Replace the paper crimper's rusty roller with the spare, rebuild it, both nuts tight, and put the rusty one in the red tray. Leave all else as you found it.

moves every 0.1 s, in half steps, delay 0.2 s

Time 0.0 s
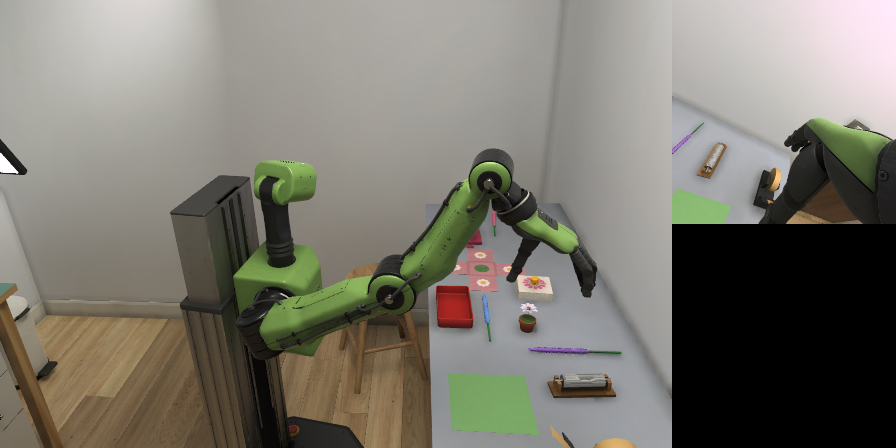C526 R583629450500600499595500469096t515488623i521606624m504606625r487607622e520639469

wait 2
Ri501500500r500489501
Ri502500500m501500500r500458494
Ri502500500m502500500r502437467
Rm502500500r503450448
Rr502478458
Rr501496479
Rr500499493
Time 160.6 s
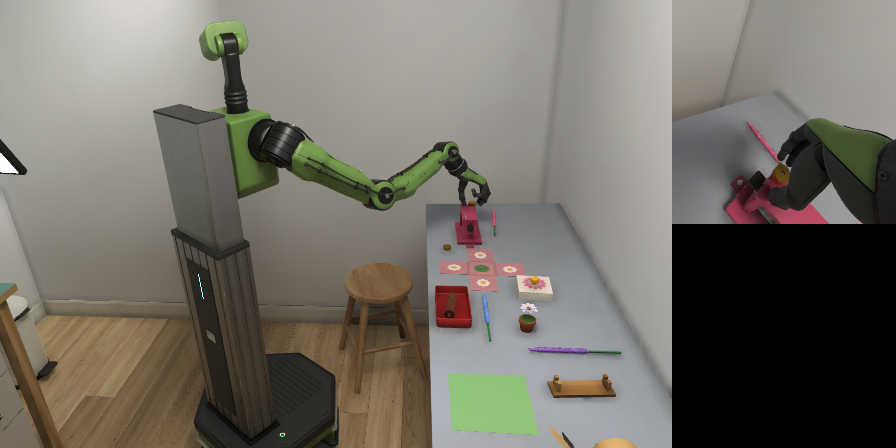C526 R606692678501600494597500523039t515520624i524574626m506573625r490541566e523661634

R495500506466444483500
R497500503478464488500
hold
hold
R499500502500500500500
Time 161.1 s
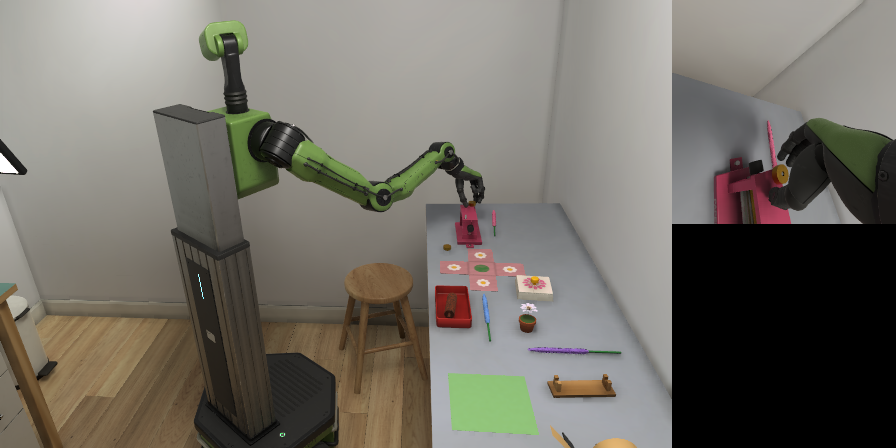C526 R606692678518595474582501557039t515520624i524574626m506573625r490541566e521664635

R499500502t500504500i500495500m501496500
Rt500505500m501495500
Ri500494500m500495500
Rt500504500i500494500m500494500
Rt500504500i500494500m500495500
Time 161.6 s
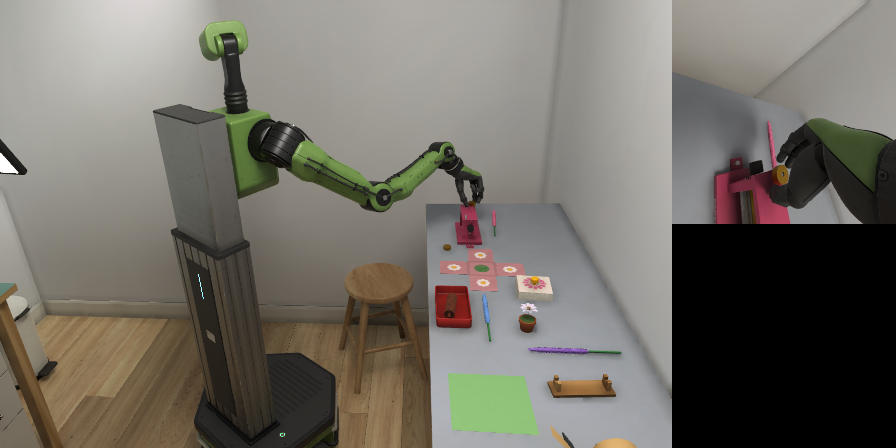C526 R606692678518595474582501558030t515524624i524568626m507569625r490541566e521664635

R500500500t500504500i500494500m500494500
Rt500504500i500494500m500499500
Rt500502500i500499499
Rt500511497i499494498m500493497r500500499
Rt501520493i498490496m499488495r500500497
R500500500502502501500t502521493i498488496m499488495
R501498498510516505500i498488496m499488495r500500497
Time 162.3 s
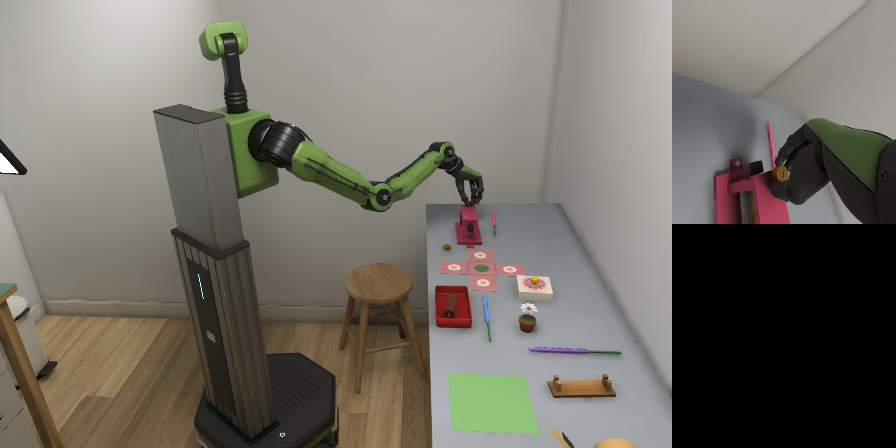C526 R606692678517595474582501558019t515529624i524562625m507564626r490541565e521664635

R503498497518530511500r500500497
R503498495524540512500m500488495
R503500495524542510500t503521493r500500497
R502500493525540507500t505524492i497489497m499487495
R502500493523538508500t507527490i497488496m499485494r500501497
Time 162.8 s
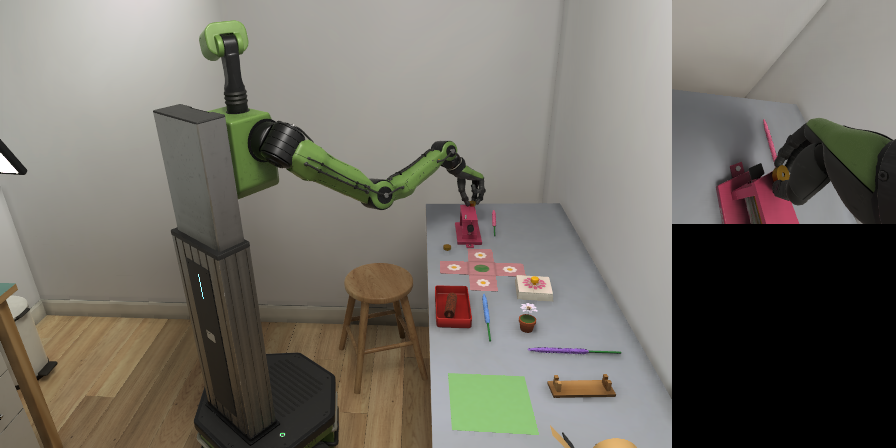C526 R606692678506599485592500539017t513530624i525560625m506564625r490541561e523662635

R502500493516526504500t509529488i497487495m499483493
Rr500501498
Rt512530488r500501498
hold
R501500496501504502500
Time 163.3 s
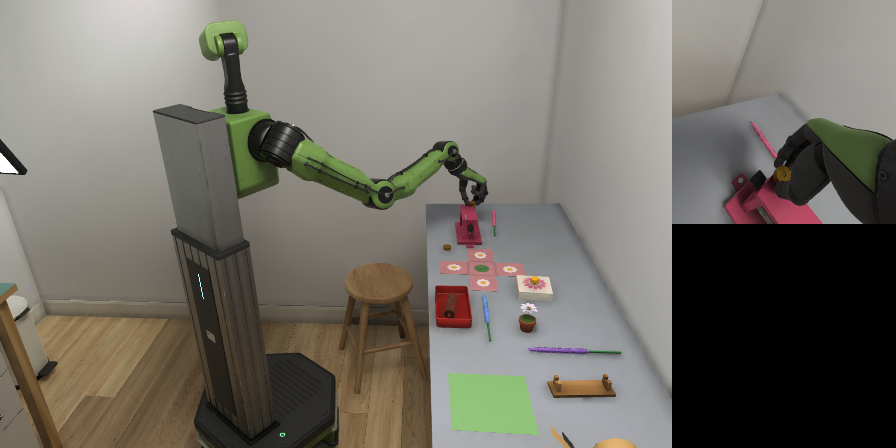C526 R606692678501600497598500518016t510530624i525559625m507564625r490542557e523662634

R500500494511516501500
R500500492520532503500t513530488i496487495r500501500
R499500490527540500500
R499500490529542500500t514530488
R497500490532542497500
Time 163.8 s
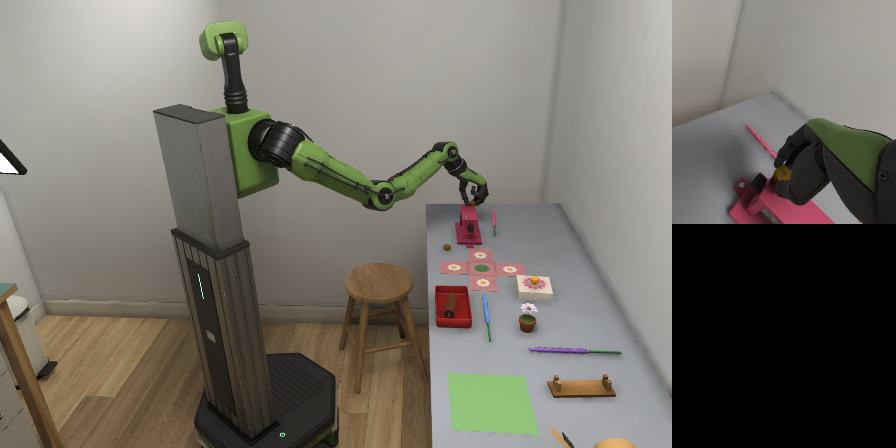C526 R607692678500600509600500500016t510530624i525559625m507564625r490543556e522663633

R497500490532540495500t515530487i496484493
R497500490522526496500
Rt503526489i497486494m499482492
Rt492512494i498489495m499485493
Rt492508497i498487495m499485494
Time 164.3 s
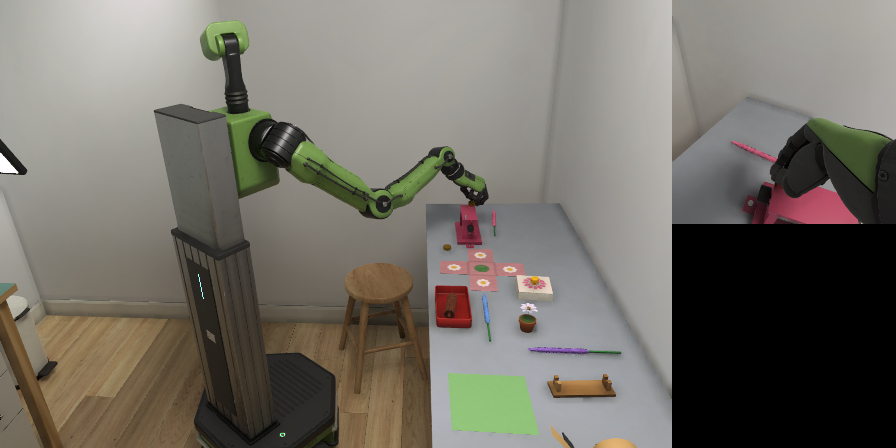C526 R608692678508595530597500475000t527550617i523557624m507560625r490543556e520667628

Rt494507498
Rt492499501i499493497m499492496r500499502
Rt490482506i501506500m499505499r500497506
R489502497499500502500t489471507i501515501m500513500r500498506
R491504498t490468507i501515501m500514500r500499506
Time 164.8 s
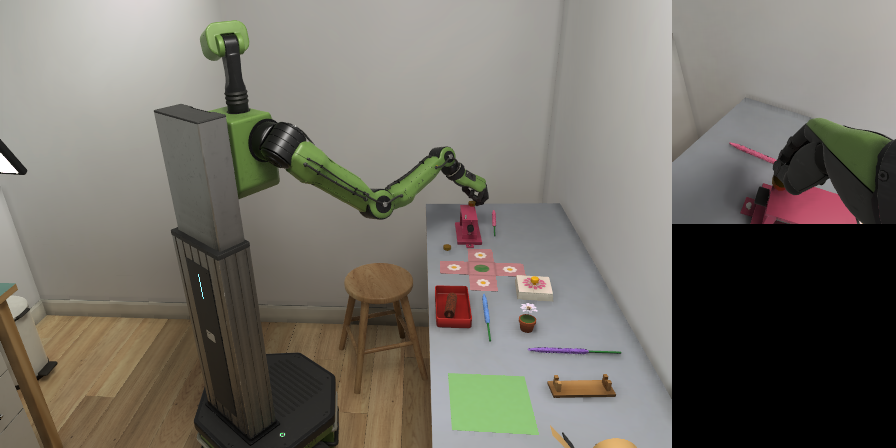C526 R608691677508595530597499474000t524550617i523559624m506561625r490542558e520667628

Rt492468505m500510501r500499505
Rt493471503m500503500
Rt497488501r500500502
Rt501503500
Rt502508500
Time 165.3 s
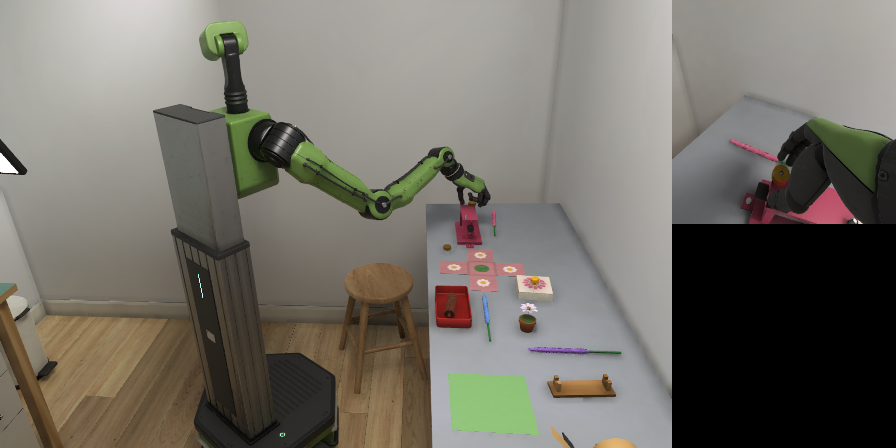C526 R607692677507595529597500474048t513511624i524574625m506574625r490540566e520667628

Rt502507500
hold
hold
hold
R501498504480476502500
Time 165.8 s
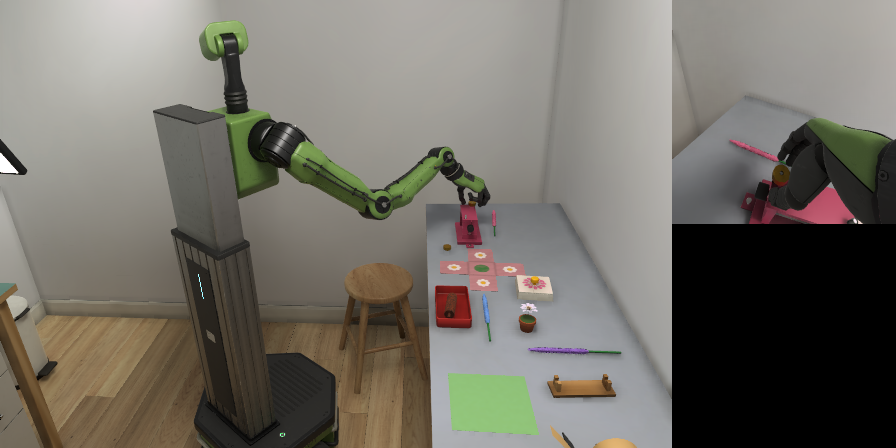C526 R606692677507595529597500474039t515520624i524574625m506574625r490540566e520667628

R504500507460452505500
R503500510453440503500
R500500508456440500500
R498498507459438495500
R496498507460438491500
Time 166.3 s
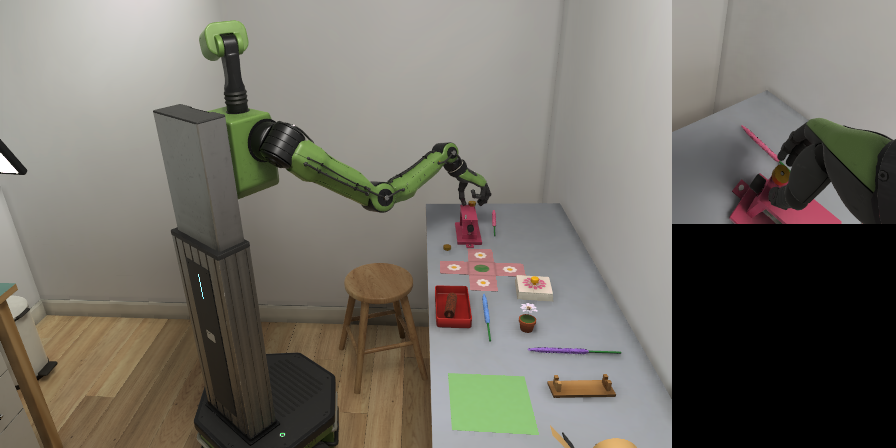C526 R607692678500600501599500512039t515520624i524574625m506574625r490540566e523662633

R494500508463438486500
R493500506466442483500
R497500503478464488500
R498500501
hold
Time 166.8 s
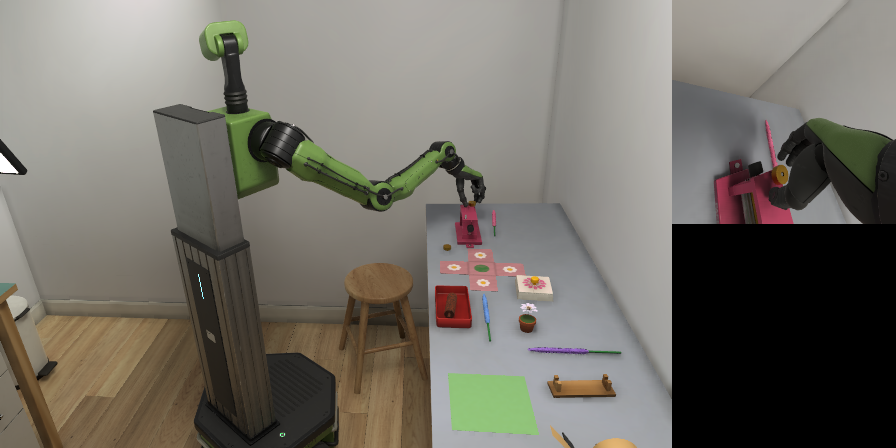C526 R606692678517595474582501557039t515520624i524574625m506574625r490540566e521664635

R501500502500500500500
hold
Rt500504500i500495500m500496500
hold
Rt500504500i500495500m500496500
Rt500504500i500495500m500496500
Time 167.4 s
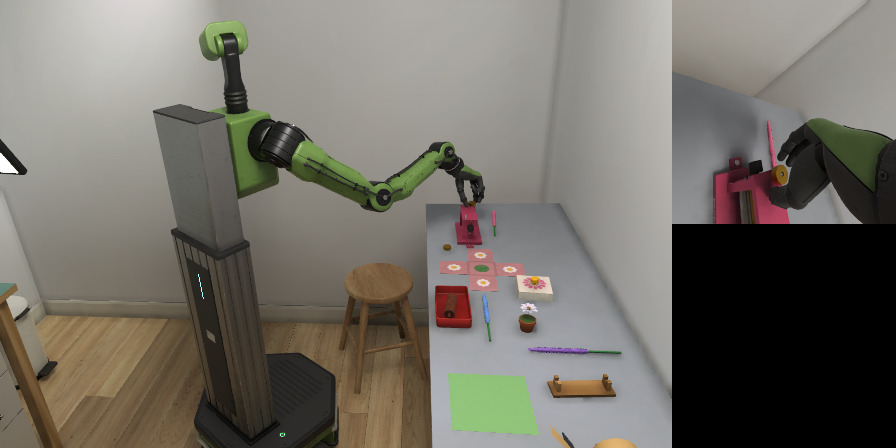C526 R606692678518595474582501558033t515523624i524570626m506571625r490540566e521664635

Rt500504500i500495500m500496500
Rt500505500i500495500m500496500
Rt500505500i500494500m500496500
Rt500505500i500494500m500496500
Rt500500499i500500499m500495500
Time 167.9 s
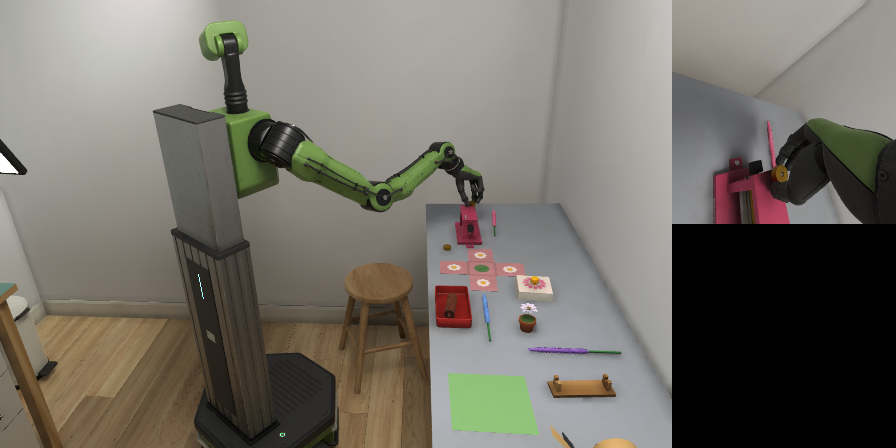C526 R606692678518595474582501558022t515528625i524564626m506565625r490540566e521664635

Rt501512496i499493497m500496498r500500499
Rt502524492i498488496m500491496r500500497
Rt503528490i497486496m499489495
R498498501502502501500t502522493i498489497m499491496r500500497
R501500498510516505500i498488496r500500497
R503498497518532511500
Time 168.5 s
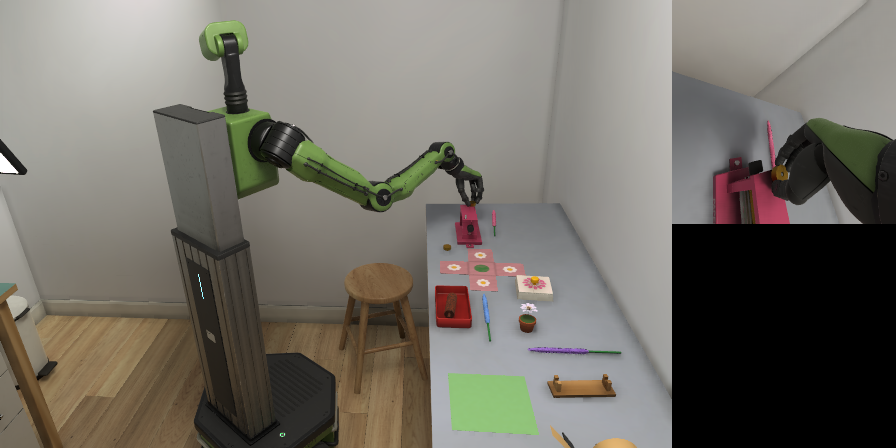C526 R606692678518595474582500558018t515530624i524562626m506563625r490540563e521664635

R503498495524540512500i498489496r500500497
R505500494524542510500
R504500493525540507500t505522492r500501497
R502500493523538508500t507525491i497488496m500489496
R502500493516526504500t508528490i497487496m500488495r500501498
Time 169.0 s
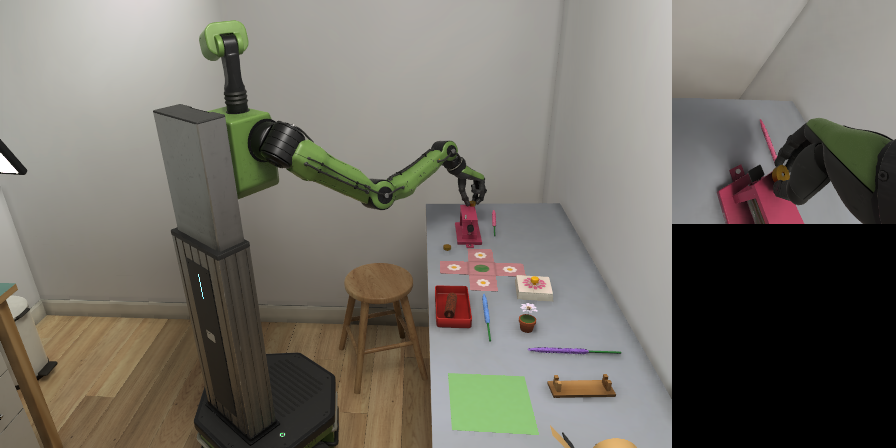C526 R606692678504599488595500532017t512530624i524561625m506563625r490541559e523662635

Rt509529488i497486495m500486494r500501498
R501500496t510530488
Rt511530488r500501499
R501500496500502500500m499485494
R503500495509516502500
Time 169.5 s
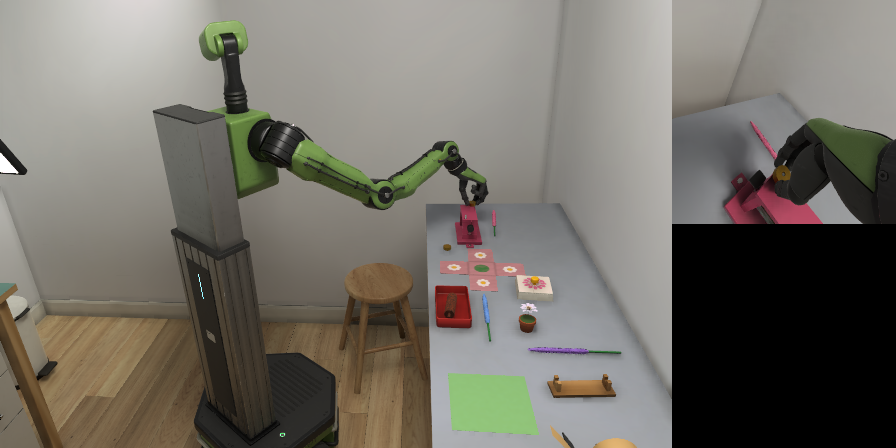C526 R606692678501600498598500518016t511531624i525560625m506564625r490542556e523662634

R502500491520532503500
R501500489527540500500t512530488
R501500489529542498500
R499500490532542497500t514530488i496486494
R497500490532540495500
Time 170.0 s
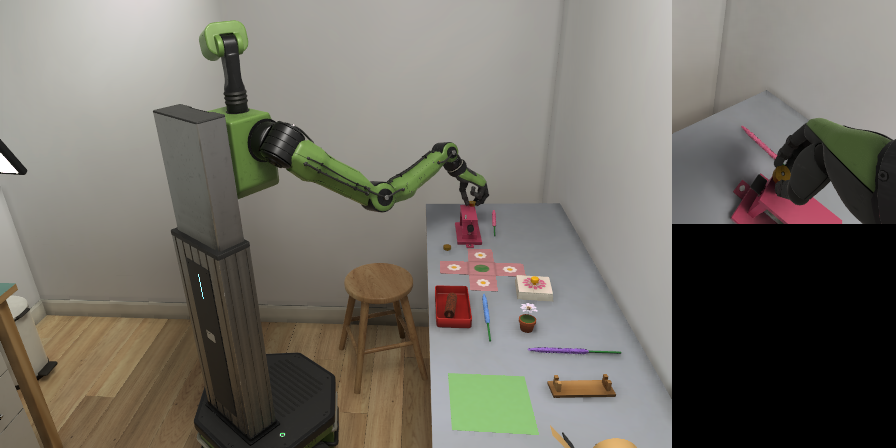C526 R606692678501599515600500493016t510531624i525560625m506563625r490543556e522664631

R498500492522526496500
hold
R497500490t498523490m500484493
Rt493519491i498489496m500485494
Rt495515494i499492498m500489496
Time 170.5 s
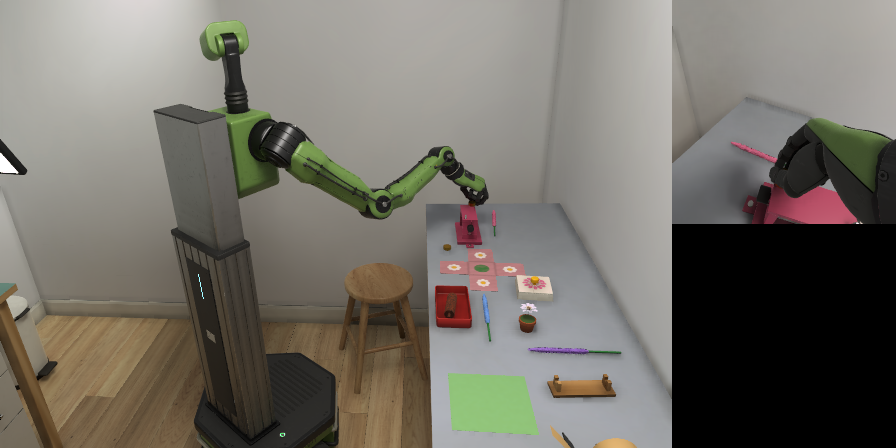C526 R607691678508595530597500475002t526542621i523555623m506562625r490543556e520667628

Rt498505498i500498500m499496499
R494504493t500499500i500502500m499501500
Rt500498500i500504500m499503500
Rt499496500i500505500m500503499
Rt499495500i500505500m500504499
Rt494483502i501515502m500510500r500498504
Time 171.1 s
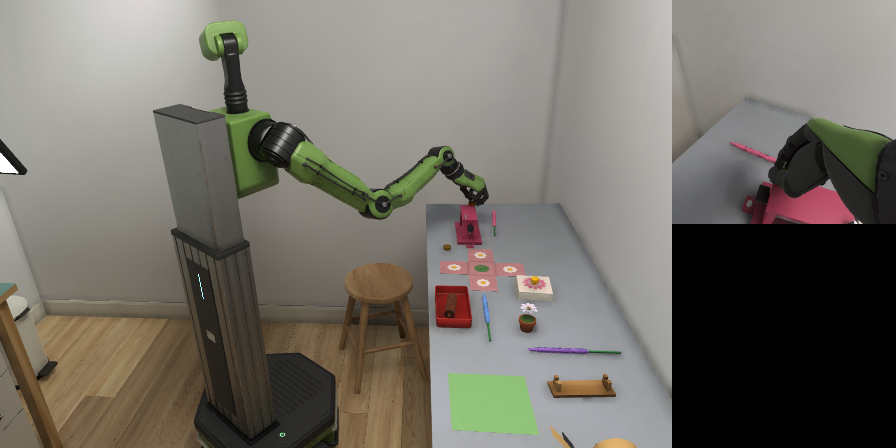C526 R607691677508595530597500474007t527540621i524557623m506565625r490543556e520667628

Rt491482502i501518502m500507500r500497506
Rt491486502i500519502r500498508
Rt493493501i499505500
Rt497498501i499499500m501500500r500500504
Ri500496500
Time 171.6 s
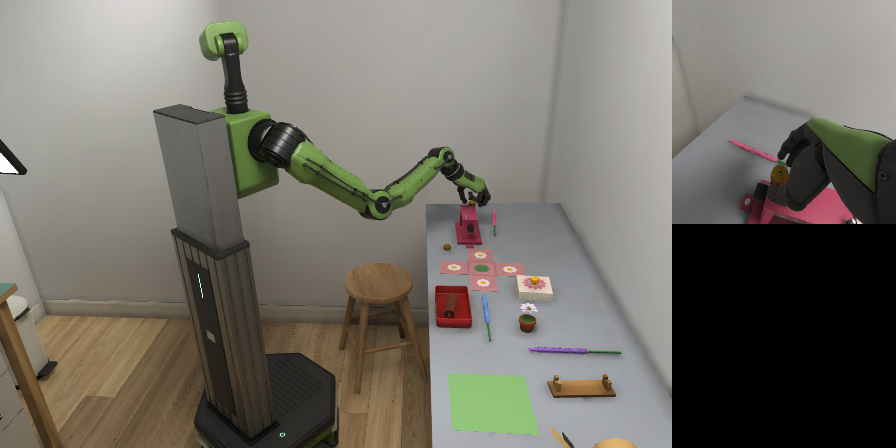C526 R607692677508595529597500474040t517521624i524577625m506573625r490540564e520667628

hold
hold
Rt499500500
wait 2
R501500504480478504500
R502502506460454505500
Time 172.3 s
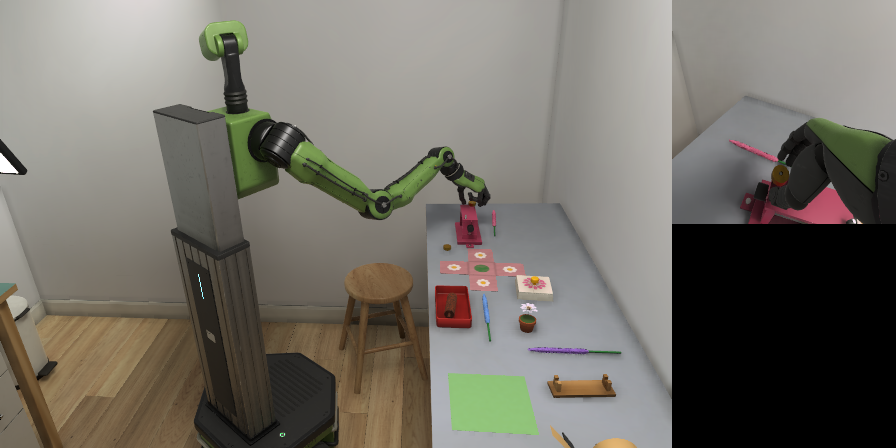C526 R606692677508595529597500475038t515520624i524573625m507573625r490540566e520667628

R501500510453440503500
R500500508456438500500
R498498507459438495500
R498498507462438490500
R495498506463440486500
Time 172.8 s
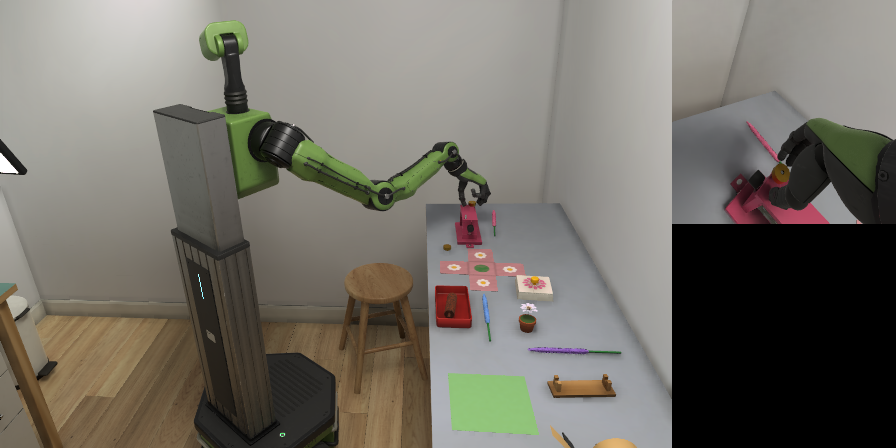C526 R606692677501600494597500522038t515520624i524573625m507573625r490540566e523662634

R495498506466444483500
R495500504478464488500
hold
R501500502498498499500
R501500502500500500500
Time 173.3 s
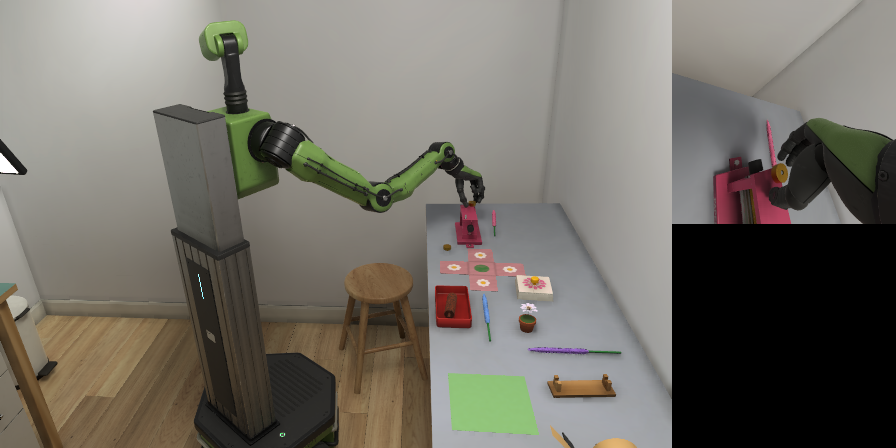C526 R606692678518595474582500557038t515520624i524573625m507573625r490540566e521664634

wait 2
Rt500504500i500497500m500497500
R500500500t500505500i500496500m500496500
Rt500505500i500496500m500496500
Rt500504500i500496500m500496500
Rt500504500i500496500m500496500
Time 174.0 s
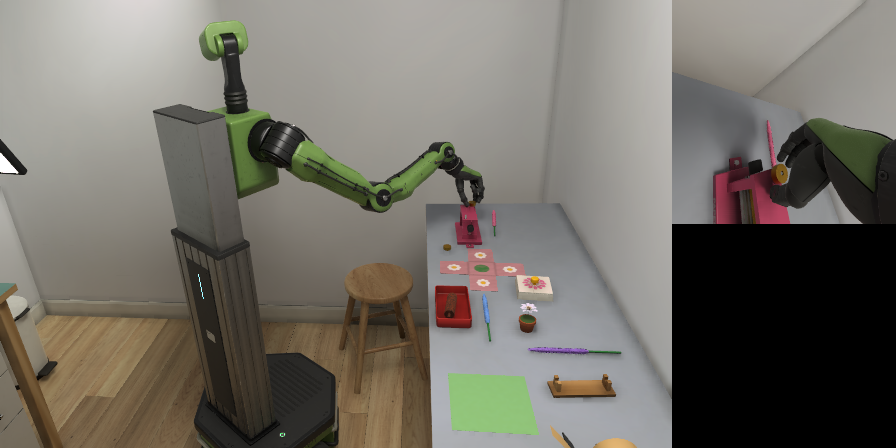C526 R606692678518595474582500557030t515525624i524570625m507570625r490540566e521664634

Rt500504500i500496500m500496500
Rt500504500i500496500m500496500
Rt500504500i500496500m500496500
Rt500504499i499498500m500498500
Rt501516495i499493498m499493497r500501498
Rt503527490i498488496m499488495r500500497
Rt503529488i498486495m499486494r500500497
R500500500501502502500t504530488i498485495m500485494r500500497
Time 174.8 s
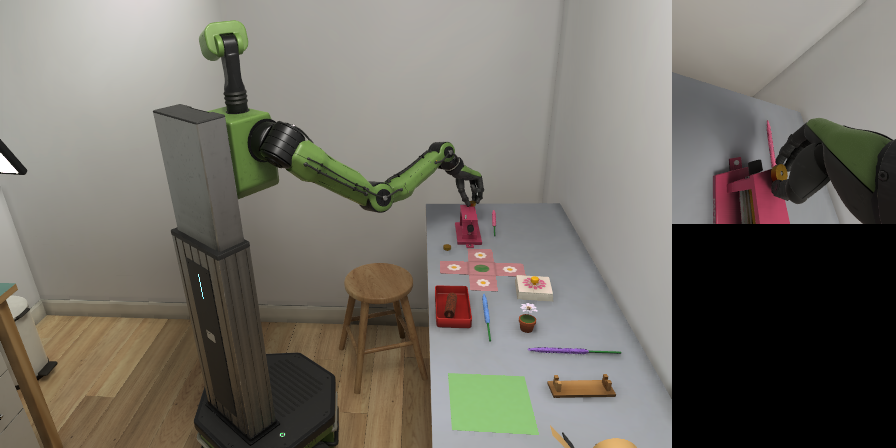C526 R606692678518595474582500557019t515530624i524564625m506564625r490540564e521664634

R502498499510516505500r500500497
R503498497518530511500i497485495r500500497
R503500497524538512500m499486494r500501497
R503500495524538510500
R503500495514526506500
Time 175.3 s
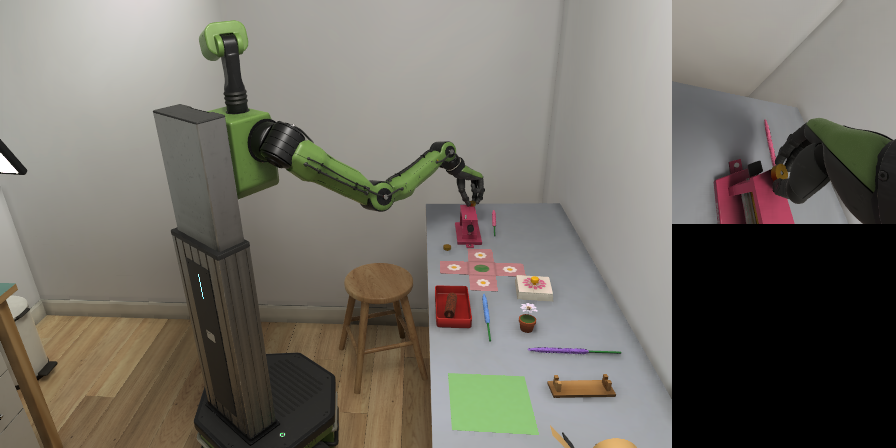C526 R606692678509598481589500545017t513531624i524563625m507564625r490540560e522662635

Rt509530487r500501498
hold
Rt511530487
R501500496502504499500
R501500496511518503500
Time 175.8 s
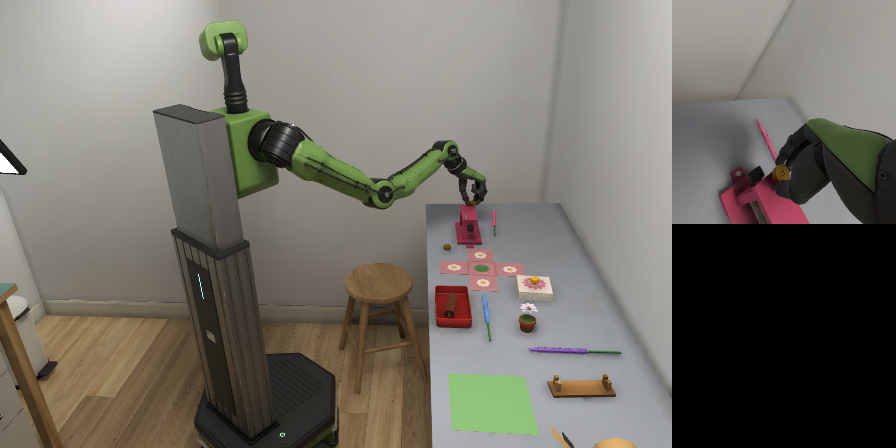C526 R606692678503599488595500532017t510531624i524562625m507564625r490542557e523662635

R502500493520532505500t511530487r500501499
R502500491524540505500
R502502491524540503500
R500502494517526501500
Rt512530488
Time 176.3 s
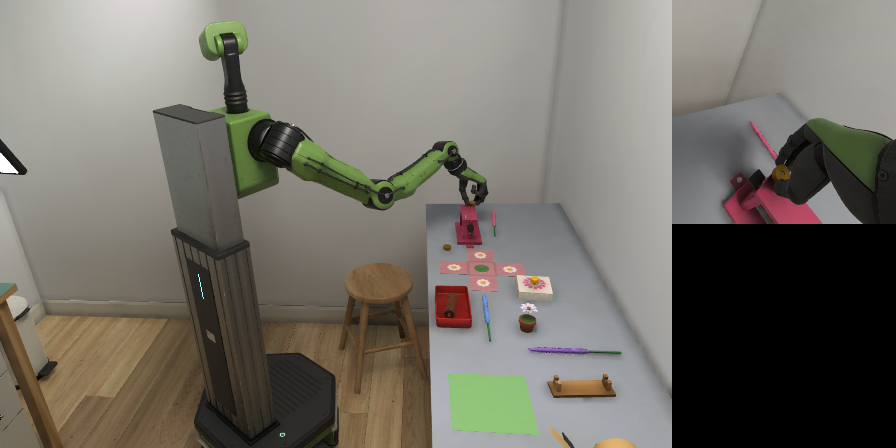C526 R606692678500600502599500511017t512531624i524563625m507564625r490543556e523662633

hold
hold
R501500496513518501500
R500500492525534499500t514530487m499485493
R497500490532542497500
